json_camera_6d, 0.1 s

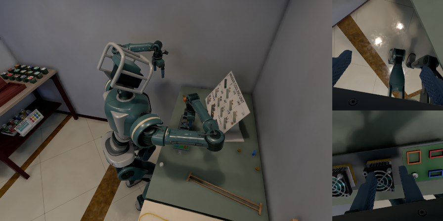R 160 82 1177, 2 72 69, -16 69 -71, 37. L -55 -288 1356, 3 72 69, 51 59 -63, 110. Base. Camera 1011, -2 -72 -69
{"right": {"position": [0.160, 0.082, 1.177], "rotation": [0.986, 0.097, -0.133, -0.163, 0.686, -0.709], "gripper": 0.037}, "left": {"position": [-0.055, -0.288, 1.356], "rotation": [0.859, -0.371, 0.354, 0.512, 0.586, -0.628], "gripper": 0.110}, "base": [0.000, 0.000, 0.000]}

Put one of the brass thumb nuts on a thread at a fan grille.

{"right": {"position": [0.196, 0.106, 1.145], "rotation": [0.999, 0.009, -0.037, -0.033, 0.687, -0.726], "gripper": 0.037}, "left": {"position": [-0.055, -0.288, 1.356], "rotation": [0.859, -0.371, 0.354, 0.512, 0.586, -0.628], "gripper": 0.110}, "base": [0.000, 0.000, 0.000]}
